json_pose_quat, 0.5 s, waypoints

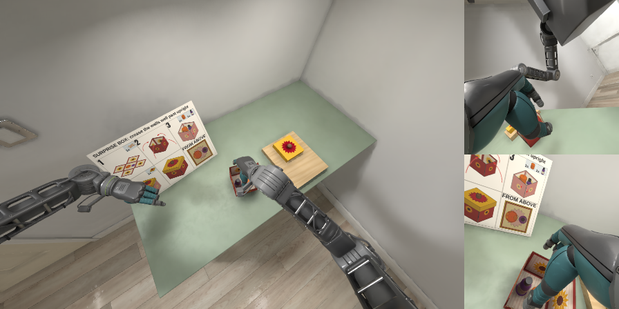R 445 -28 141, -3 16 -99, 96 29 2, 68, tips 15 -9 124, 17 104 124, 6 44 81, -10 41 66. L 325 257 183, -14 -60 -79, 14 77 -62, 20, tips 15 -23 124, 15 -72 126, 6 -43 74, -10 -41 66. Base. Head 0 62. Camera 224 0 734, 47 0 -88, 0 -100 0
{"right": {"position": [0.445, -0.028, 0.141], "rotation": [0.061, -0.592, -0.801, -0.057], "gripper": 0.068, "thumb": [0.015, -0.009, 0.124], "index": [0.017, 0.104, 0.124], "middle": [0.006, 0.044, 0.081], "ring": [-0.010, 0.041, 0.066]}, "left": {"position": [0.325, 0.257, 0.183], "rotation": [0.043, -0.089, -0.941, 0.324], "gripper": 0.020, "thumb": [0.015, -0.023, 0.124], "index": [0.015, -0.072, 0.126], "middle": [0.006, -0.043, 0.074], "ring": [-0.010, -0.041, 0.066]}, "base": [0.000, 0.000, 0.000], "head": [0.000, 1.083]}

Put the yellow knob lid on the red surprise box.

{"right": {"position": [0.452, -0.039, 0.141], "rotation": [0.045, -0.569, -0.819, -0.057], "gripper": 0.051, "thumb": [0.015, 0.004, 0.125], "index": [0.015, 0.088, 0.126], "middle": [0.006, 0.043, 0.075]}, "left": {"thumb": [0.015, -0.023, 0.125]}, "head": [0.003, 1.082]}
